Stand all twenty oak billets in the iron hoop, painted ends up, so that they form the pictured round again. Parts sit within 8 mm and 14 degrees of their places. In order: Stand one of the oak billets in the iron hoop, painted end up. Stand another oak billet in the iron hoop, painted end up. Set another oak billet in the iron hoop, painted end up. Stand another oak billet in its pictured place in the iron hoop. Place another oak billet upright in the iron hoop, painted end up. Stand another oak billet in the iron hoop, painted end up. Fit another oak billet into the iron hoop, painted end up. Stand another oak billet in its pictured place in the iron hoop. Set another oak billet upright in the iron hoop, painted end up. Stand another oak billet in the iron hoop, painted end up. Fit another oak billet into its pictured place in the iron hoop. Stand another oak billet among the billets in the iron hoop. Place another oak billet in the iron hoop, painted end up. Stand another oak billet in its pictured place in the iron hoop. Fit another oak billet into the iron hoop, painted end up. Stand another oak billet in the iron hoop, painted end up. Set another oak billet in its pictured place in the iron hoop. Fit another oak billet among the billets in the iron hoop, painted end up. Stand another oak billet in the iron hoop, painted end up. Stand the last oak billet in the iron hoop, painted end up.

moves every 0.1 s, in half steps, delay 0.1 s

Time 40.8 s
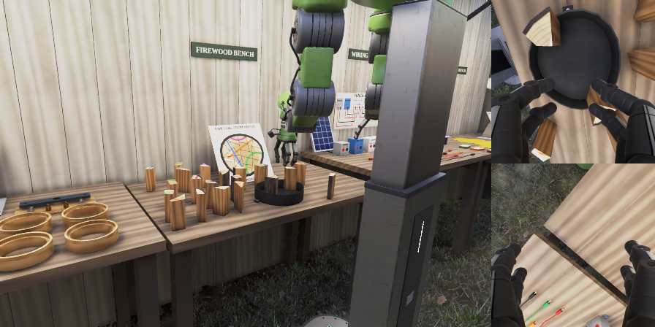C514 R655559622500600500403500522126t518426647i518574647m482574647r482426647e629517553 L544580576499600499462500593045t519530647i518469646m482470646r482530647e544525499

L491500493500498500500t500498500i500502500m500502500r500498500
L482500486500494500500t500494499i500508499m500508499r500492499
L456498471500486500500t500498500i500502500m500502500r500497500
L428498454500476500500t500501500i500499500m500499500r500501500
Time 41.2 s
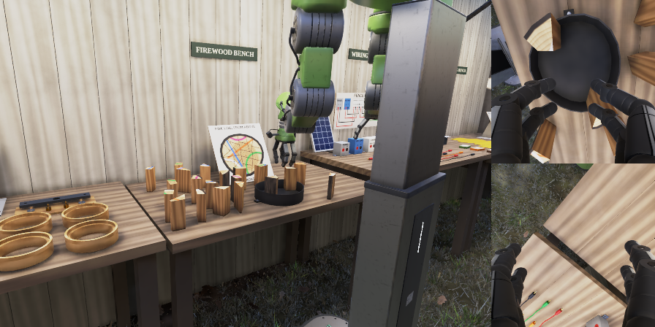C514 R655559622500600500403500522126t518426647i518574647m482574647r482426647e629517553 L541580574499600499459500591038t519527646i518473646m482474646r482526646e542526496

L404500439500468500500
L389500431500462500500
L384500428500458500500
L384500428500456500500
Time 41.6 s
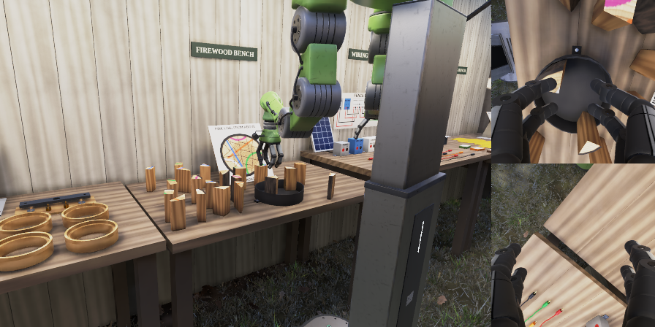C514 R655559622500600500403500522126t518426647i518574647m482574647r482426647e629517553 L519580561500600500437500578042t519529647i518471646m482472646r482529646e536529485

L385500430500456502500
L383500430498456502500
L383500430498456500500
L382500428498454500500
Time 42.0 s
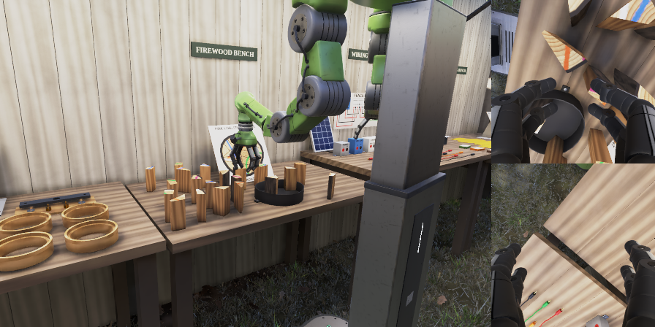C514 R655559622500600500403500522126t518426647i518574647m482574647r482426647e629517553 L494580546500600500415500553042t519529647i518471646m482471646r482529646e531530479

L382500428500454502500
L383498430500456502500
L383498430498456502500
L383500430498458502500
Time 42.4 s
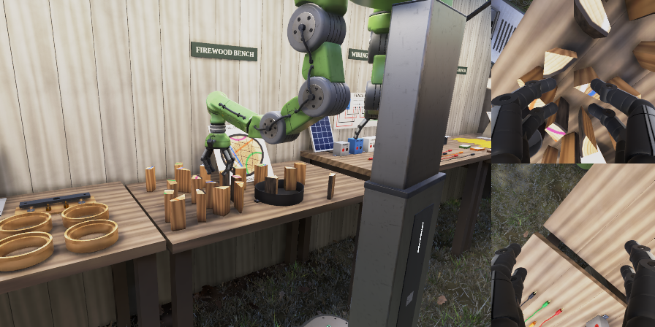C514 R655559622500600500403500522126t518426647i518574647m482574647r482426647e629517553 L468580531501600500402501521042t519529647i518471646m482471646r482529646e522530478

L384500428500460502500
L386500429500462502500
L395508436500468502500
L413518448498474502500
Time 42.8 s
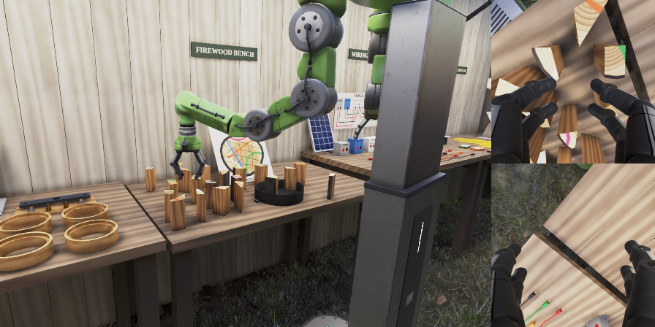C514 R655559622500600500403500522126t518426647i518574647m482574647r482426647e629517553 L443581516501600501400501491042t519529647i518471646m482471646r482529646e508527478

L443522467498484502500
L472518483500492502500
L491510493
hold
